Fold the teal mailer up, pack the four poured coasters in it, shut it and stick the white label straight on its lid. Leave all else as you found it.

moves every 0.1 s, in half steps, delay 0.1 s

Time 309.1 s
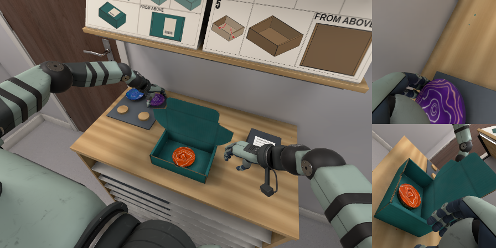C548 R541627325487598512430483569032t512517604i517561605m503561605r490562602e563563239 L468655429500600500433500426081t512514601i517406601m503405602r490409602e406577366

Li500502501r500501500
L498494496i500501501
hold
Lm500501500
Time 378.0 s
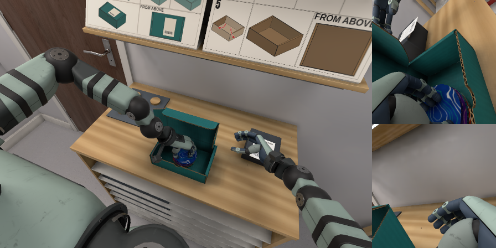C548 R545622342413534534537500593045t513509605i518567606m503567605r490568602e564575239 L502648344501600500402501482031t513482604i517440605m503437605r489435602e420566362

Rt500504500i500497500m500496500r500497500 L488470491502500494500t500503500i500496500m500499500
Rt500505500m500498500 L479428487503498486500t500506500i500495500m500497500r500498500
Rt501517497i500491498m500495499 L458412496503496484500t500505500i500495500m500496500r500497500e435456515
R494494494502500498500t500501500i500499500m500499500 L428426510503494488500t500504500
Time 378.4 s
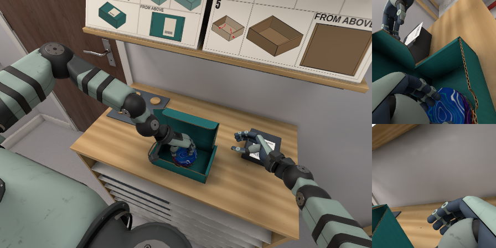C548 R545622342413534534537500593038t513514605i518564606m503565605r490565602e564575239 L500639343507600502402507481038t512486604i517436605m503435605r489435602e412560364

R492496492501494486500t500499500i500501500 L407452525502490494500
R491496488499488474500t499494501 L397472533500490498500
R493494486498484468500 L396480537498490500500
R493494484498482466500 L398482537498488500500e383498492
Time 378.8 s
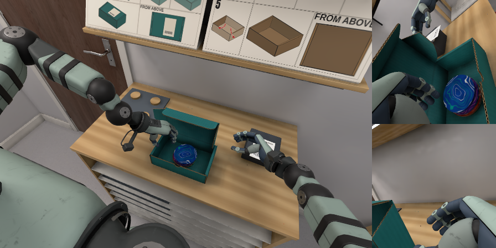C548 R544622340416545530531496595036t513516604i518563605m503563605r490565602e563573238 L480629349511599503404512475043t512488604i517433605m503433605r489433602e389554365

R491496484498482466500 L406486537492484494500
R489494485498484466500 L420488536485480487500
R489494485498484466500 L438492533479478481500
R489496485498484468500 L453496528477478479500
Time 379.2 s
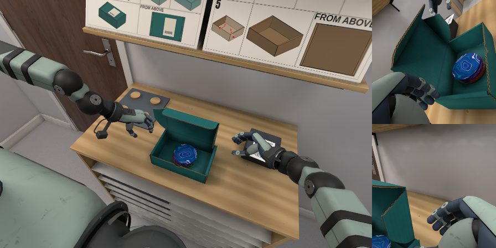C548 R543621337427565519517490598036t513515604i518564605m503563605r490565602e563572236 L462626357518598497409515462043t512488604i517433605m503433605r489433602e363559360

R491496486498484468500 L463498526477478479500
R491496486500482466500 L471498523477478477500
R489496485500482466500 L475500521477478477500
R487496485498484468500 L479500525477480477500
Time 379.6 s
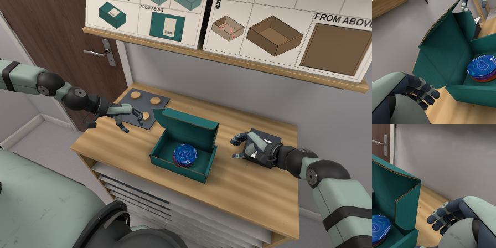C548 R542622334443582511502488599036t513515604i518564605m503563605r490565602e563571236 L456626362535592484420521444043t512488604i517433605m503433605r489433602e350565354

R487496485498484468500 L487500529475480477500
R485498485500482468500 L493500530475480477500
R483498485500482468500 L504500534475482477500
R483500485500482468500 L512500539473482477500
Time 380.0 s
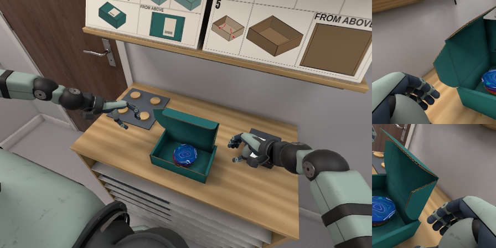C548 R540622330463593505487490599036t513515604i518564605m503563605r490565602e563569236 L454625368553581475433522429043t512488604i517433605m503433605r489433602e346570351

R479500485500480468500 L518500541473482477500
R477500487501478470500 L520500541473484477500
R471502487503478472500 L522500543475484477500
R463506488505476474500 L522500543475482477500e525530515
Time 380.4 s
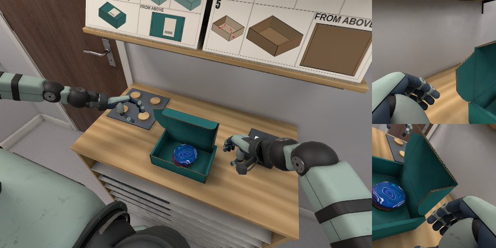C548 R536622328485599502471494595036t513515604i518564605m503563605r490565602e563568237 L459625377568565467445516418043t512488604i517433605m503433605r489433602e350573354

R449510490507472482500 L522500541473482477500
R434514499508468492500 L524500541473482477500
R420522510508470498500e506504546 L532500536473484477500
R411528522508474502500e505504562 L542500530475484479500
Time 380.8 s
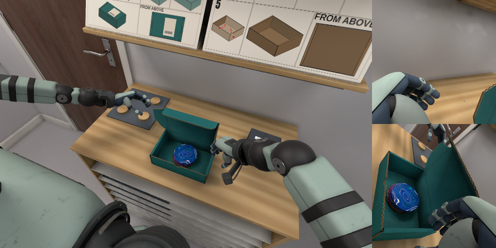C548 R525625327496600505450493587036t513515604i518564605m503563605r490565602e564568242 L465624386582546465458506410043t512488604i517433605m503433605r489433602e355579357

R410532536504482504500 L560500507485488485500
R416530548502490500500 L571500484494494492500
R424540552498496498500 L549498482
R436550549496500496500 L518498491
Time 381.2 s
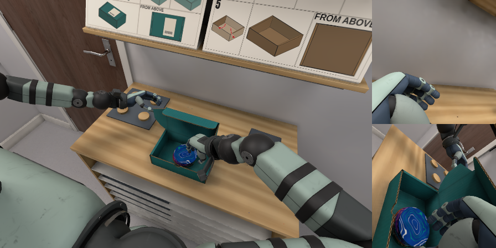C548 R507632336495600507440491580036t513515604i518564605m503563605r490565602e564568263 L478624387588534466464500407043t512488604i517433605m503433605r489433602e365583361

R460564538492500494500
R483572523490500493500
R496558510494500494500e488528537
R502534502498500496500
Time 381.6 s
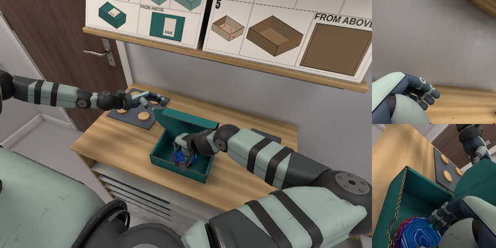C548 R500646343499600500440499580036t513515604i518564605m503563605r490565602e561572278 L479624387588534466464500407043t512488604i517433605m503433605r489433602e365582361

R502522498
R500520498
R502522496m500501500
hold
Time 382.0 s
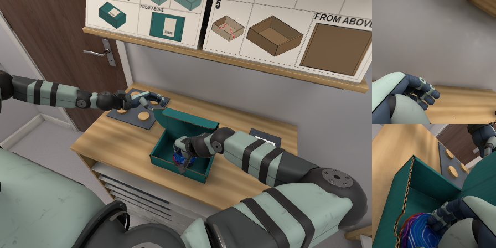C548 R500649344500600501440499580036t512514604i518562605m503563605r490565602e560573279 L479623386588534466464500407043t512488604i517433605m503433605r489433602e365582361

Rm500502500
hold
Rt501502501i500503501
Rt501503501m500502501
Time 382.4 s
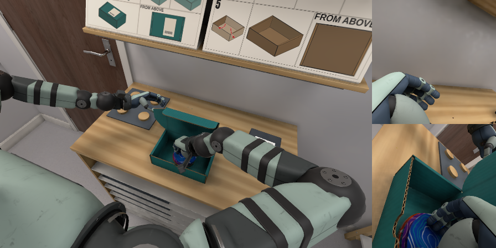C548 R500649344500600501440500580037t513514605i518562605m503564605r490565602e560573279 L479624386588534466464500407043t512488604i517433605m503433605r489433602e365583361

Ri499504501 L502500500
Rm500500501
hold
Rt500503499i500504500
Rt500504499i500505500 L502500500
hold
L500500494
Rt500505500 L495498484500502500500
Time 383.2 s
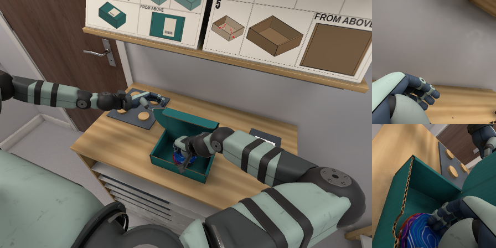C548 R500649344500600501440499580038t513513604i517564605m503564605r490565602e560573279 L479624386588534466464500407043t512488604i517433605m503433605r489433602e365583361

Rt500504500i500502500 L491500474
Rt500507500i500498500m500498500 L486500467
Rt501511499i500494500m500497500 L486504463
Rt501514498i500492499m500496499 L490506462
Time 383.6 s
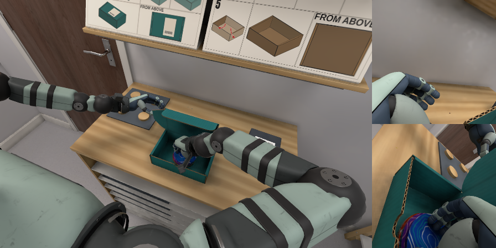C548 R500649344500600501440499580039t513513604i517564605m503564605r490565602e560573279 L476624381587534466463500407042t512487604i517433605m503433605r489433602e362583360

Ri500493499 L498508460
Rt501511498 L504508460t500503501e496518494
Rt500504500i500497500m500501500 L514506461t499504501e506516500
Rt500499501i500499501 L524500467t499505501e518508507
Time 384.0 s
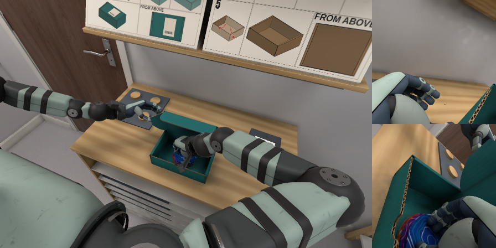C548 R499649345499600501440499580025t513523603i517561604m504560604r490565602e560573279 L476625373587534466463500407040t514485604i517433605m503433605r489433602e361585359

Rt500496501m500502501 L535494476t499506500e529508511
Rt500495501i500500501 L543492486
Ri500501500 L546492496t500505500
Rt499494501m500501500 L546492504t501503500
